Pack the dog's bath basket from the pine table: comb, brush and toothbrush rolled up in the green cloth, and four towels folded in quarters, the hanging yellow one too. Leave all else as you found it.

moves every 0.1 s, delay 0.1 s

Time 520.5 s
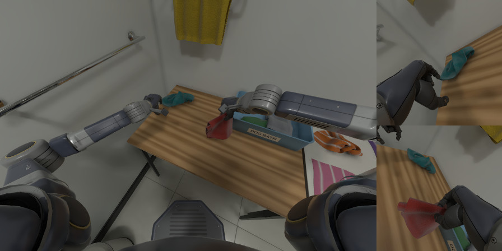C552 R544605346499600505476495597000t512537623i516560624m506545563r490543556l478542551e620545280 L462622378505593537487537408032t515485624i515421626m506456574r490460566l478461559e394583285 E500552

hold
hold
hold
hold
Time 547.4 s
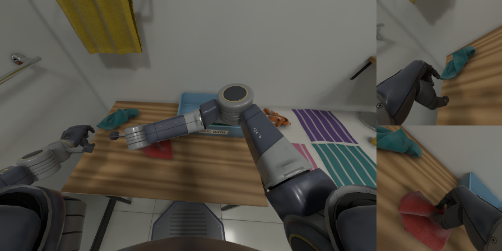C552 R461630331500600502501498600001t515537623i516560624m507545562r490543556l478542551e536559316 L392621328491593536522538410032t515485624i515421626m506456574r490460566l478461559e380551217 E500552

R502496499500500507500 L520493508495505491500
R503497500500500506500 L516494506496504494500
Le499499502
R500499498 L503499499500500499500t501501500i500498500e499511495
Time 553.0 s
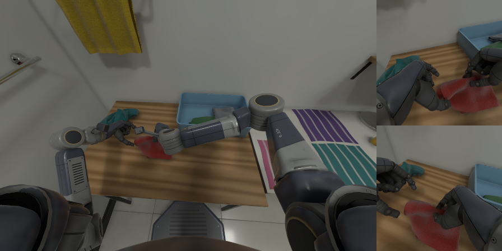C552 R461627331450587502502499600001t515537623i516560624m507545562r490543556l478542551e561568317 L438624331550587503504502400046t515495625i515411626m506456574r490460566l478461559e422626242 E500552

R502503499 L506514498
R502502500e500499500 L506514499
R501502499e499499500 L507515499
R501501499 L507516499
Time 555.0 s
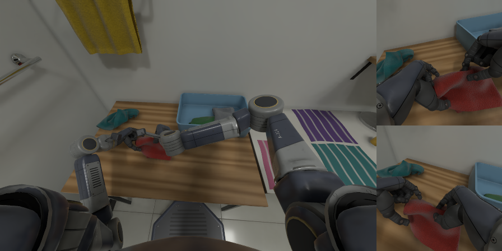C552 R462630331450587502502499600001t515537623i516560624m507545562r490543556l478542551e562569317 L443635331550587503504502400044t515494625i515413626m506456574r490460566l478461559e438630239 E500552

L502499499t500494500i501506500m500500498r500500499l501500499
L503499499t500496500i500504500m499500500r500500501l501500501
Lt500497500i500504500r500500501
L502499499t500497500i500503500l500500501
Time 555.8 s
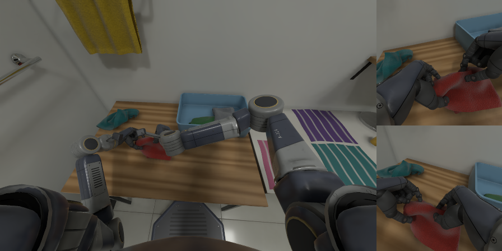C552 R462630331450587502502499600001t515537623i516560624m507545562r490543556l478542551e562569317 L444635331550587503504502400032t515486625i515421626m506456574r490460566l479461559e438630239 E500552

Lt500496500
L501499499t500499500i500503500l500499500
Lt500494499i500508499m500500499r500500498l500500498
Lt500499500i500501500m500500501r500500499l500500499
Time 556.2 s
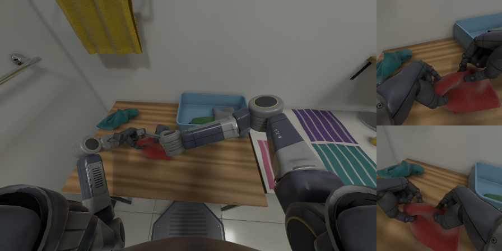C552 R462630331450587502502499600001t515537623i516560624m507545562r490543556l478542551e562569317 L444635331550587503504502400027t515483625i515425626m506456574r490460566l479461560e439631239 E500552

Lt500495499i500505499m501500500
Lt500491498i501509498m500500497r500499498l501499498
Lt500487498i501513497r500500497
Lt501489498i501510498m500500497l501499497
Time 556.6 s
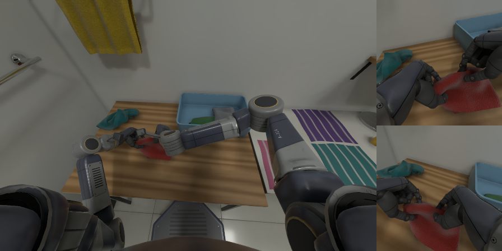C552 R462630331450587502502499600001t515537623i516560624m507545562r490543556l478542551e562569317 L444635331550587503504502400017t515477624i516432625m506457573r490460565l479461558e439631239 E500552

Lt500493499i500507499m500500497r500500497
Lt500495499i500505499m500500497r500500497l500500498
Lt500495499i500506499m500500497l500500498
Lt501494499i501506499m500500497r500500497l500500498
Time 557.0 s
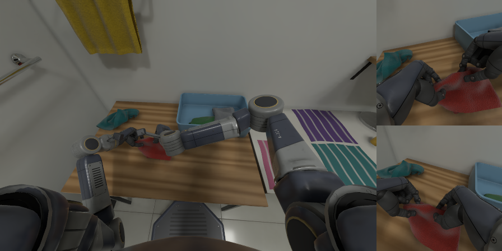C552 R462630331450587502502499600001t515537623i516560624m507545562r490543556l478542551e562569317 L444635331550587503504502400004t515467622i516441623m506457568r490460561l479460555e439631239 E500552

Li501506499m500500497l500499498
Lt501493499i501507498m500500497r500499497l500499498
Li501508498m500499498l500499498
Lt501492499
Lt501492498i501509497m500499499r499499499
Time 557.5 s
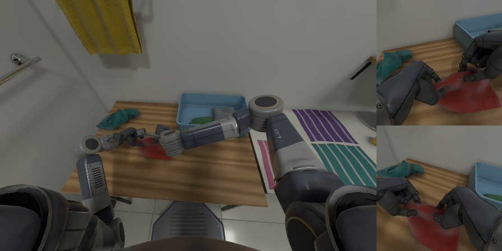C552 R462630331450587502502499600001t515537623i516560624m507545562r490543556l478542551e562569317 L444635331550587503504502400002t515466623i516442624m506456564r491459557l478459552e439631239 E500552

Lm500499499
Lt501491498i502510497r499499499
Lr500498499
hold
Lt501491497i501511496
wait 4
L500495499
L499491499
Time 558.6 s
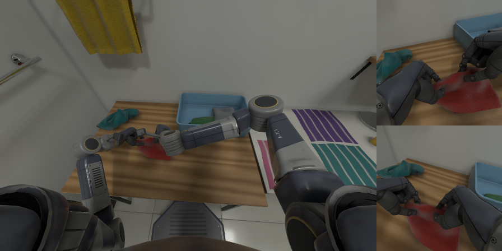C552 R462630331450587502502499600001t515537623i516560624m507545562r490543556l478542551e562569317 L444635331550587503504502400001t515465623i516442625m506455563r490457556l478458551e439631239 E500552

L499490499
L499491499
hold
L500498499
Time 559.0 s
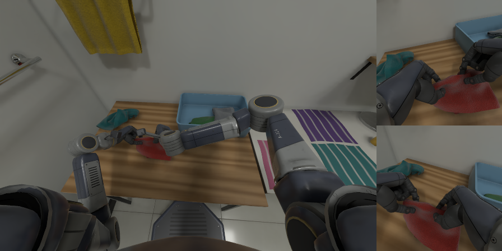C552 R462630331450587502502499600001t515537623i516560624m507545562r490543556l478542551e562569317 L444632331550587503504502400001t515465623i516442625m506455563r490457556l478458551e435630240 E500552

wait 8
Rt501504499i501494499m500500502r500499502l500499501
Rt500496500i500501500m500499507r500499504l500499503
Rt499488501i499508501m500499510r500497507l500499505
Rt499488501i499509501r500498508l500499504
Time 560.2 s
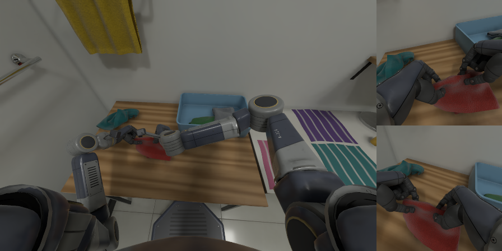C552 R462630331450587502502499600002t516535623i516561625m507544565r490542558l478541552e562569317 L444631331550587503504502400001t515465623i516442625m506455563r490457556l478458551e434630240 E500552

Rt500491501i500508501m500500505r500499505
Rt500497500i500503500r500500502l500500502
Rr500500501
Rt500498500i500502500l501500502
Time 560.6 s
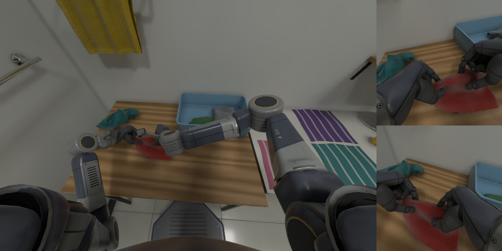C552 R462630331450587502502499600018t515524624i515570626m507543574r490540565l478540557e562569317 L444631331550587503504502400001t515465623i516442625m506455563r490457556l478458551e434630240 E500552

R501499499
R502498499t500495500i500504500
R502498499500500499500l500499501
R503498499t500496500i499503500
R503497499501500499500t500496500i499504500
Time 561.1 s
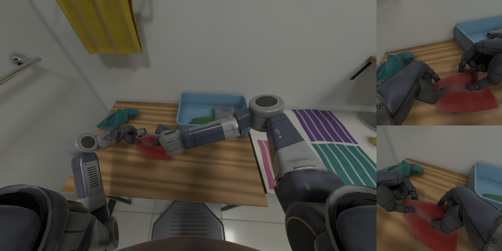C552 R462629331451587502502499600024t515520624i515574626m507543574r490540566l479539559e562569317 L444631331550587503504502400001t515465623i516442625m506455563r490457556l478458551e434630240 E500552

R504496500i500504500
R505496499500500499500t500495500i500505500
R506495499t500497500
R506495499500500499500t500495500i500505500
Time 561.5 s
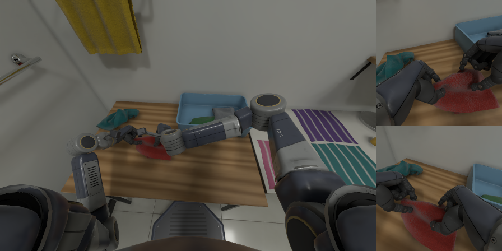C552 R464628331452588502502498600030t515516624i515578626m507543574r490540566l478539559e563568317 L444631331550587503504502400001t515465623i516442625m506455563r490457556l478458551e434630240 E500552

R507495500i500503500
R508494500500500498500t500495500i500504500e505490501
R511492499500500497500i500503500
R514489499500500497500t500496500i500504500
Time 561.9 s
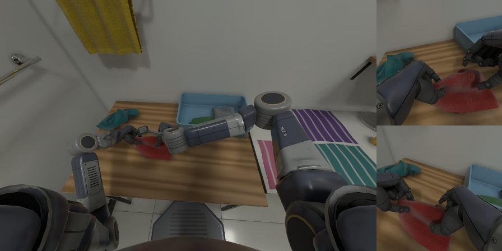C552 R467626331454589502502499600038t514511624i515583626m507543574r490540566l478539559e565565317 L444631331550587503504502400001t515465623i516442625m506455563r490457556l478458551e434630240 E500552

R517487499500500497500t500497500i500503500
R520486500500500497500t500496500i500504500
R520487500500500497500e516484498
R513492499
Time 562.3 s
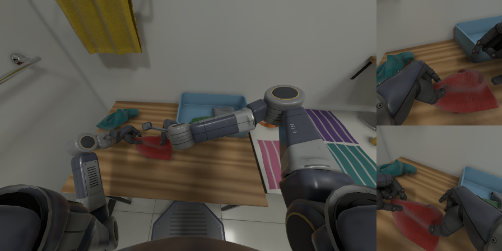C552 R474621332458591502502498600044t514506624i515587626m507543574r490540566l478539559e570560317 L444631331550587503504502400001t515465623i516442625m506455563r490457556l478458551e434630240 E500552

hold
hold
hold
hold
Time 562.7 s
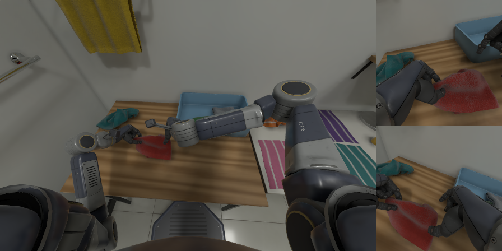C552 R477618331459591502502498600047t515505624i515589626m507543574r490540566l478539559e573556316 L444630331550587503504502400001t515465623i516442625m506455563r490457556l478458551e433630240 E500552

R499497499500499499500 L498487497
R498495498500498499500 L495476495500500501500e476490504
R497495496500498499500 L494474494500500502500
R496497495500499499500 L494478493
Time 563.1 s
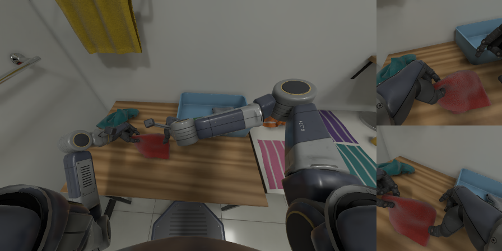C552 R476618331460592501500499600047t514505624i515589626m507543574r490540566l478539559e572556316 L442625330548587503504502400001t515465623i516442625m506455563r490457556l478458551e428629241 E500552

R496498495500499498500 L494484493500500501500
R496498495500498498500 L493489492500500502500
R496499494 L493494491500500502500
R495500493501500499500 L493498490500500502500
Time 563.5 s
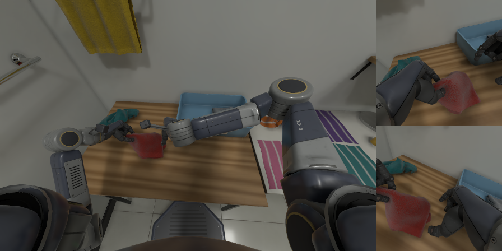C552 R474617329463593500498499600047t514505624i515589626m507543574r490540566l478539559e570555317 L439619327546589503504502400001t515465623i516442625m506455563r490457556l478458551e422626242 E500552

R494500492501500498500 L492500489500500502500
R493501491500500498500 L491502488500500502500
R492502491 L491505487500500502500
R493502491500500499500 L492506487500500502500
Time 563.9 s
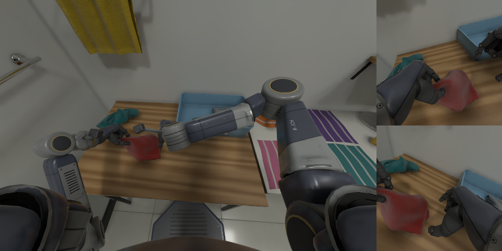C552 R471618326465594501498498600047t514505624i515589626m507543574r490540566l478539559e565555318 L435619322544590503504502400001t515465623i516442625m506455563r490457556l478458551e424627240 E500552

R496501494 L496504491
hold
hold
L501499499
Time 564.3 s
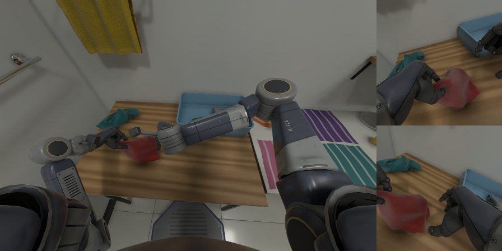C552 R470618324466594501498498600047t514505624i515589626m507543574r490540566l478539559e561556318 L433621320543590503504502400001t515465623i516442625m506455563r490457556l478458551e429628238 E500552

hold
hold
hold
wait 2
L497500506499501502500
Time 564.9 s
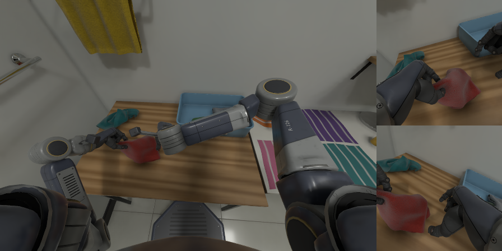C552 R470618324466594501498498600047t514505624i515589626m507543574r490540566l478539559e562556318 L433621319542590503504502400001t515465623i516442625m506455563r490457556l478458551e428628238 E500552

L493500513498501504500
L491501516498501504500
L491503515498501504500
L492504513498501504500
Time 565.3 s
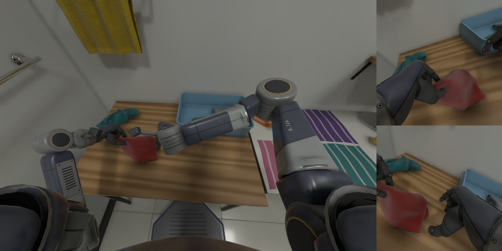C552 R470618324466594501498498600047t514505624i515589626m507543574r490540566l478539559e562556318 L430622325538592500502499400001t515465623i516442625m506455563r490457556l478458551e420625241 E500552

L492504513498500504500e483491507
L491507513498500504500
L490511513497501504500t501490497
L490515513496501505500
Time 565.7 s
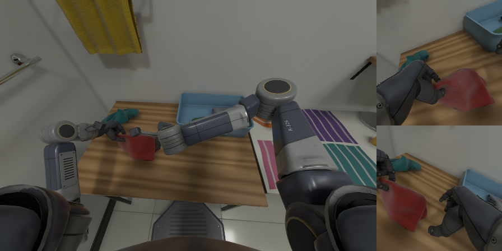C552 R470618324466594501498498600047t514505624i515589626m507543574r490540566l478539559e562556318 L425625331533594496501495400001t515465623i516442624m506455563r490457556l478458551e413622244 E500552

L491517513496501505500
L493518511496502505500
L494518509496502504500
L494516508496501504500
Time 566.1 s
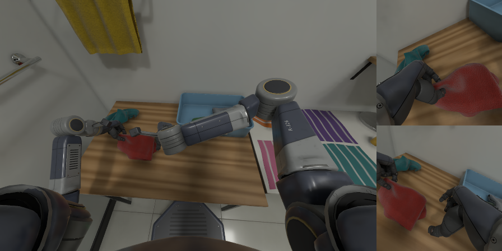C552 R470618324466594501498498600047t514505624i515589626m507543574r490540566l478539559e562556318 L421633336526596488499488401002t515465623i516442624m506455563r490457556l478458551e409619248 E500552

L496514507497500504500i502511497
L497513506498500504500
L497512505497501503500
L498511504497501503500
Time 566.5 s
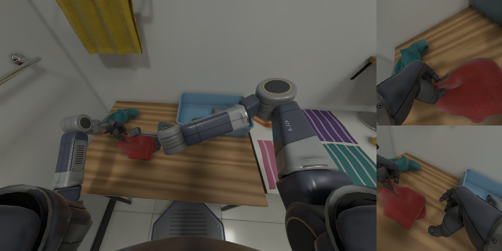C552 R470618324466594501498498600047t514505624i515589626m507543574r490540566l478539559e562556318 L418640339521596483499483401002t516466624i516443625m506455562r490457556l478458551e408618251 E500552

L499510503498500503500i502511496
L500506501499500502500e497497502
L500502499i501511496
hold
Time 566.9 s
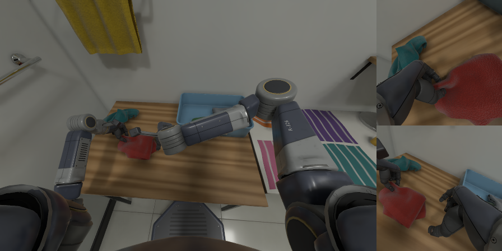C552 R470619324466594501498498600047t514505624i515589626m507543574r490540566l478539559e562556318 L418643341517596480499480402002t516466624i517443625m506455562r490457556l478458551e407617253 E500552

Lt500488497
hold
R499500501499500500500t500502500i500498500
R490501510495498500500t501505500i501497500 L501499499500500497500
R481502520492497500500t500503500i500498500e493500501 L500500499500500494500t501488496i502512496
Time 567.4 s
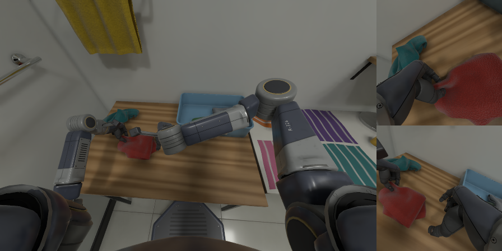C552 R469619325466594500498499600046t514505624i515589626m507543574r490540566l478539559e561556318 L417644341518596480499480402002t515465624i516443625m506455562r490457556l478458551e407617253 E500552

R477504524490496500500t500503500i500498500 L499500500500500493500
R478506524489496500500t500508500i500493500m500500498r500501498l501501499 L499500500500500492500
R481509522489496500500t500501500i500499500m500500501r500501500l501500500 L500499499501500492500
R483511521490496500500t500506500i500495500m499500500r500500499 L500499499501500493500
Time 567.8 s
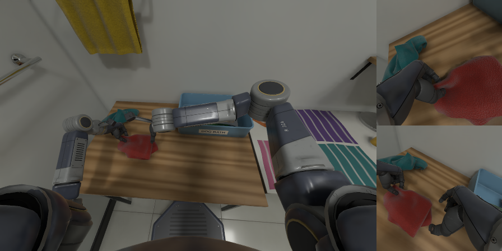C552 R460621334467593485492514599039t515510624i515584626m507543573r490540565l479539559e557558318 L417644341528594480497480402002t515465624i516443625m506455562r490457556l478458551e407617253 E500552

R485516521490496500500t500499500i500499500m500500501r500500501l500500501 L500500499500500496500
R486522521489496500500i500500499
R488525519489496500500t500499500i500500499e478519496 L501499499
R491526514490496500500t500501500i500499500e477518495
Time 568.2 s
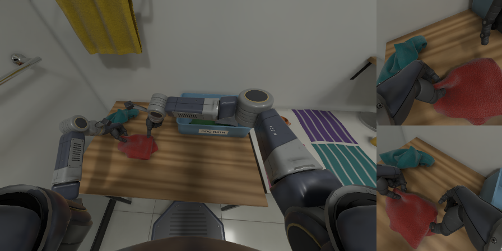C552 R453628343469589467486530594035t515512624i515582625m506543574r490540566l479539559e550565318 L417644341534592480496481402001t515465624i516443625m506455562r490457556l478458551e407617253 E500552

R494522507494498500500t500501500e483515495
R496518501t500501500i500498500e489511496
R497515499i500499500e493509497
R498513498t500501500i500499500e496507497
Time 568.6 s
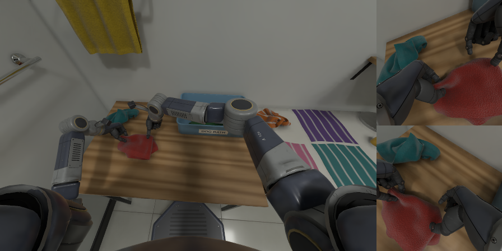C552 R449638346470585457483540590034t515513624i515581625m507543574r490541566l479539560e542572316 L417643340534592480496480402001t515465624i516443625m506455562r490457556l478458551e407617252 E500552

R499511496i500501500e497506498
R500508495e497504499
R500504496
hold
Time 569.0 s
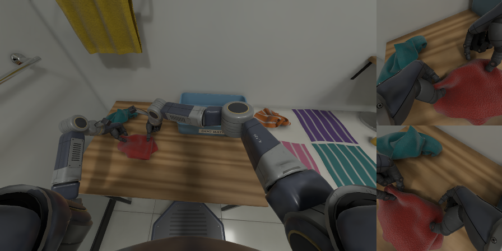C552 R448643345470585457483540590033t515514624i515581625m507543574r490541566l479539560e541574315 L417643341534592480496480402001t515465624i516443625m506455562r490457556l478458551e407617253 E500552

R501500499i500499500
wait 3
L501500499
hold
hold
L501500499
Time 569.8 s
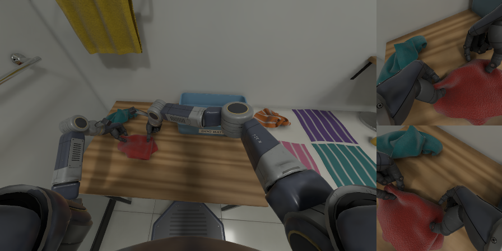C552 R448644345470585457483540590033t515514624i515580625m507543574r490541566l479539560e541574315 L417643341534592480496481402001t515465624i516443625m506455562r490457556l478458551e407617253 E500552

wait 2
Rt500502500i500498500
Rt501507500i501493500m500500499r500500499l500500499
Rt500502500i500498500m499500500r500499500l500499500
Rt500507499i500494499m500500499r500500499l500500499
Rt500501500i500499500m500500501r500500501l500500501
Rt500505500i500494500m500500499r500500499l500500499
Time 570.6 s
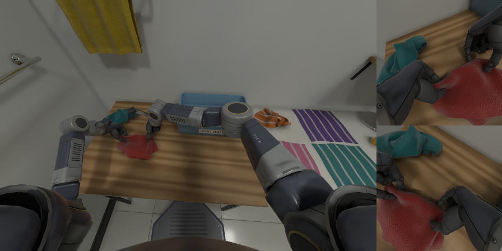C552 R448644345470585457483540590026t515518624i515575625m506543573r490540565l479539559e541574315 L417644341534592480496480402001t515465624i516443625m506455562r490457556l478458551e407617253 E500552

Rt501509499i501490499m500500497r500500497l501500497
Rt501508499i501492499
Rt500508499i500492499m500500497r500500497
Rt500504500i500497500m500500497r500500497l500500498
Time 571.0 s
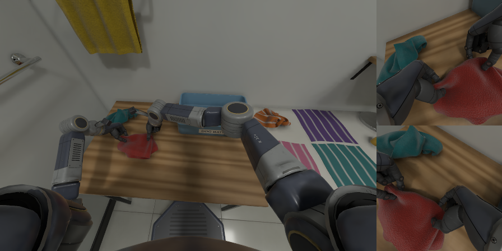C552 R448644345470585457483540590014t516525623i516566624m506543571r490540563l479539557e541574315 L417643341534592480496480402001t515465624i516443625m506455562r490457556l478458551e407617253 E500552

Rt500502500i500499500m500500497l500500498
Rm500500497r500501498l500501498
Rm500500499
R501500498t499499501i499502501m500500502r500500502l500500502
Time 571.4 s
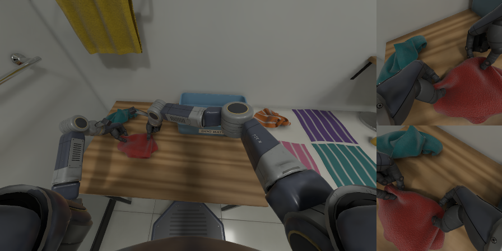C552 R448644345470585457483540590011t516528624i516564624m506543567r491541560l479540554e541574315 L417643341534592480496480402001t515465624i516443625m506455562r490457556l478458551e407617253 E500552

Rt499500501m500500507r499499506l500499506
Rt500506499i500497499m500500505r499500504l500499504
Rt501512497i501489497m500501500r500501499l500501499
Ri501490498m500500497r500500497l501501497
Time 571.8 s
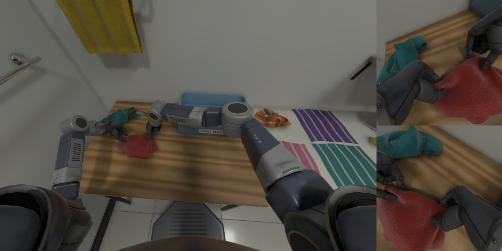C552 R448644345470585457483540590009t515530624i516564624m506543572r490540564l479539558e541574315 L417643341534592480496480402002t515465624i516443625m506455562r490457556l478458551e407617253 E500552

Rt501509497i501492498m500500497r500500497
Rt500508498i501494498m500500497r500500497l501501498
Ri501493498m500500497l500500498
Rm500500497r500501497l500500498
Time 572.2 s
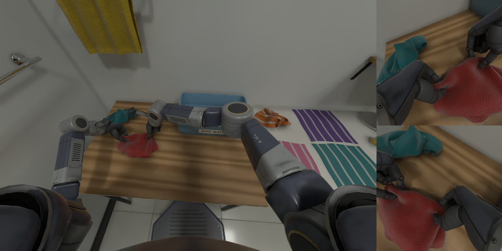C552 R448644345470585457483540590002t516534623i516559623m507544568r490541560l479540555e541574315 L417643341534592480496481402002t515465624i516443625m506455562r490457556l478458551e407617253 E500552

Rt500508498m500500497r500501497l500500498
Ri501493498m500500497l500501498
Rt500509498m500501498l500501498
Ri501492498r499501499
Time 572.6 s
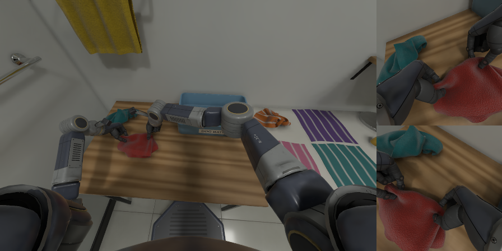C552 R448644345470585457483540590002t516535623i516559624m507544564r490541557l478541552e541574315 L417643341534592480496481402002t515466624i516443625m506455562r490457556l478458551e407617253 E500552

Rm500501499l500501499
Rt500509497i501491497r500501499
R501500498t500510497r500501499
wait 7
R501495498503501500500 L501496499501500500500
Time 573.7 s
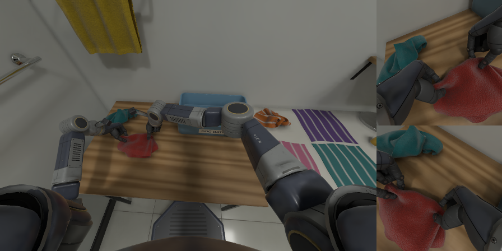C552 R448644344470585457483540590001t516535623i516559624m507545563r490543556l478542551e541574315 L417643341534592480496481402002t515466624i516443625m506455562r490457556l478458551e407617253 E500552

R501490497505502500500 L501492498503499500500
R502487497506502501500 L501489497503499500500
R502487496507502501500 L501488497503499500500
R503486496507502500500 L501486498503499500500
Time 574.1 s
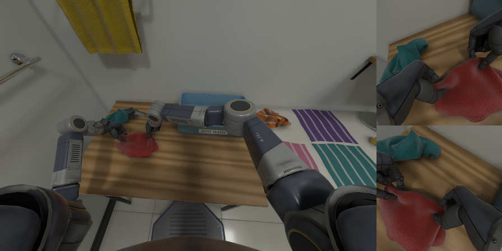C552 R448641344469588463485534593001t516536623i516559624m507545563r490543556l478542551e543572316 L418641340534593483497483401002t515466624i516443625m506455562r490457556l478458551e408618252 E500552

R503485496506503500500t501509497 L501486498503499500500
R503484495506503500500e503485503 L502484498503499500500
R504482495507503500500 L503483498503500500500
R505481495507504500500 L503482498504500500500
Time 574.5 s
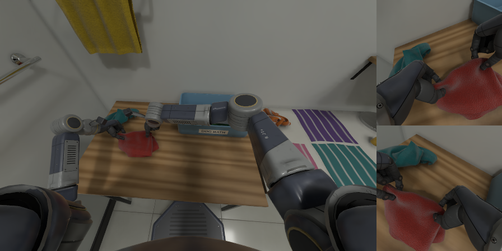C552 R449633342467591475490523597000t515536623i516559624m507545563r490543556l478542551e546564317 L418634340534593489498488401001t515465624i516443625m506455562r490457556l478458551e407617251 E500552

R506479494507504500500 L505481498504500500500e496495499
R508478493507504500500 L507479498503500500500
R509477493507504500500i502490497 L507478498503500500500
R509476494507504500500 L509476498504501500500
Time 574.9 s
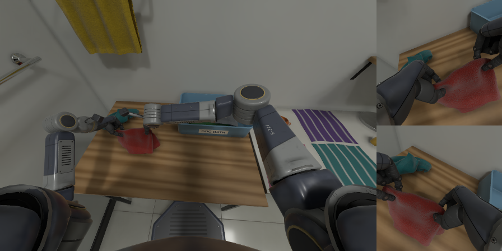C552 R451626341466593485495514599000t515537623i516559624m507545563r490543556l478542551e548560318 L420627340534594493498493400001t515465624i516443625m506455562r490457556l478458551e406616250 E500552

R509474494507503500500 L510475498504501500500
R510473492506503500500e506481500 L510474498503500500500
R510474492506504500500 L510475498503500500500
R507483495 L507484498
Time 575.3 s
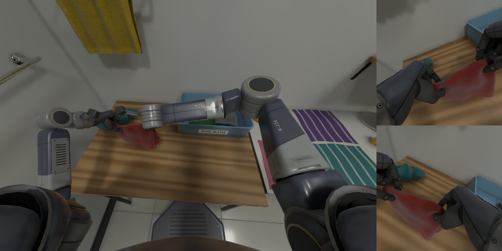C552 R455615339466594497500504600000t515537623i516559625m507545563r490543556l478542551e551553318 L423616339534594498498498400001t515465624i516443625m506455562r490457556l478458551e404615252 E500552

hold
hold
hold
hold
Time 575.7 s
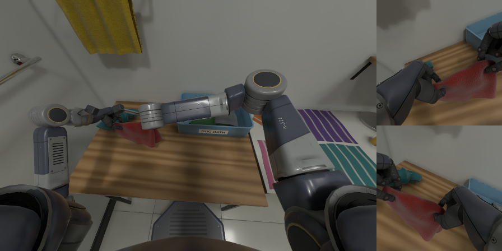C552 R457611338466594500503500600000t515537623i516559625m507545563r490543556l478542551e551550318 L425613339534594499497500400001t515465624i516443625m506455562r490457556l478458551e403614253 E500552

R501499498501500500500
hold
hold
hold
